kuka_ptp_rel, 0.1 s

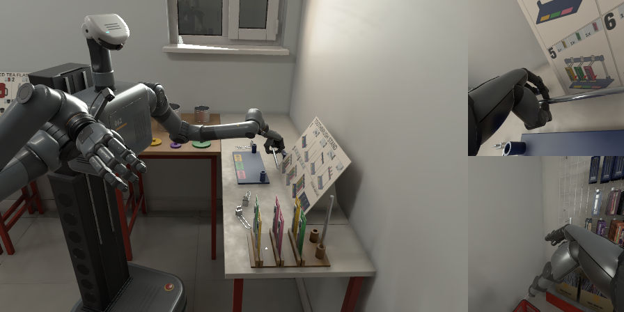R joints -30 66 80 144 -117 82 -97, 393 -375 442, 75 11 -65, 45 -80 39, 96, tips 17 -13 122, 29 106 123, 6 107 125, -18 107 121. L joints 2 38 7 102 11 -76 44, 537 526 62, 4 4 -100, -74 -67 -6, 0, tips 16 -35 107, 25 -55 109, 6 -45 63, -14 -43 56. Torso joints 638. Base. Camera 727 -860 772, -24 85 -47, 96 29 3

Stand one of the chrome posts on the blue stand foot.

L: PTP_REL {A1 0.77, A2 0.65, A3 0.78, A4 1.06, A5 0.87, A6 -2.01, A7 -0.48}
